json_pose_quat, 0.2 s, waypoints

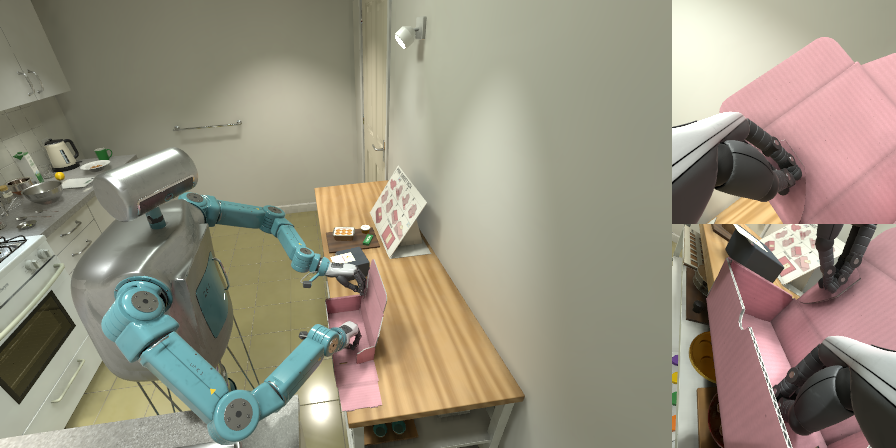R 525 -92 15, 9 13 -99, 71 69 16, 0, tips 13 48 119, 24 44 124, 2 48 122. L 586 29 130, 48 -24 -84, -85 10 -51, 0, tips 14 -50 122, 23 -51 125, 3 -47 124. Base. Camera 454 -798 911, 7 85 -52, 99 -12 -6
{"right": {"position": [0.525, -0.092, 0.015], "rotation": [0.016, 0.385, 0.919, 0.078], "gripper": 0.000, "thumb": [0.013, 0.048, 0.119], "index": [0.024, 0.044, 0.124], "middle": [0.002, 0.048, 0.122]}, "left": {"position": [0.586, 0.029, 0.130], "rotation": [0.109, -0.620, 0.733, -0.258], "gripper": 0.000, "thumb": [0.014, -0.050, 0.122], "index": [0.023, -0.051, 0.125], "middle": [0.003, -0.047, 0.124]}, "base": [0.000, 0.000, 0.000]}

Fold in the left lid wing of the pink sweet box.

{"right": {"position": [0.521, -0.096, -0.001], "rotation": [0.009, 0.386, 0.920, 0.067], "thumb": [0.009, 0.045, 0.120], "index": [0.027, 0.050, 0.126], "middle": [0.001, 0.053, 0.126]}, "left": {"position": [0.562, 0.052, 0.129], "rotation": [0.053, -0.597, 0.763, -0.243], "thumb": [0.015, -0.053, 0.119], "index": [0.021, -0.047, 0.124], "middle": [0.004, -0.047, 0.124]}}
